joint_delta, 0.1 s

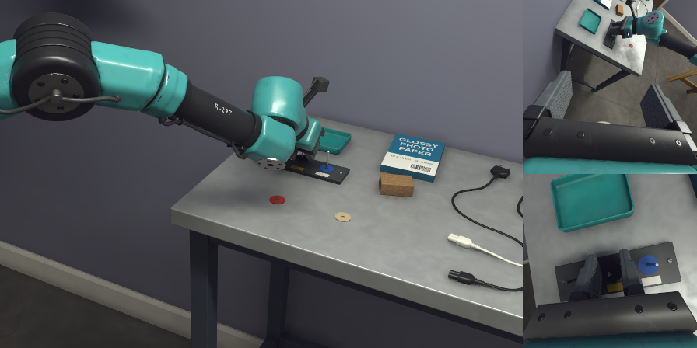R joints -9 69 60 -153 -28 -73, 859 89 40, 38 56 -73, 83 -56 0, 27. L joints 12 -1 113 48 32 115, 507 351 321, 72 -46 -52, -34 -89 31, 94. Camera 658 -1006 608, 9 86 -49, 100 -8 4

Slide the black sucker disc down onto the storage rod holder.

R502506502508506490496
